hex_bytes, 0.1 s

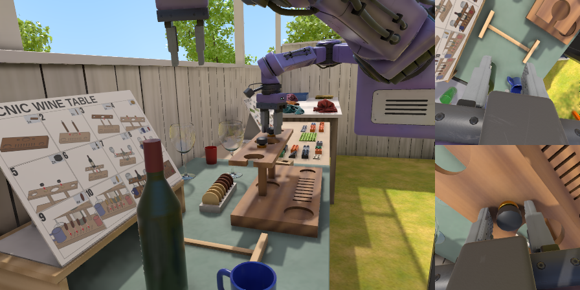R 174 188 957, 0 100 0, 61 0 -79, 44. L -58 -36 609, 0 98 21, 100 0 -2, 42. Base. Camera 1153, -1 24 97, 100 5 0

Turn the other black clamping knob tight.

8008008008008017F6F4F8008008008008008008D6800800800
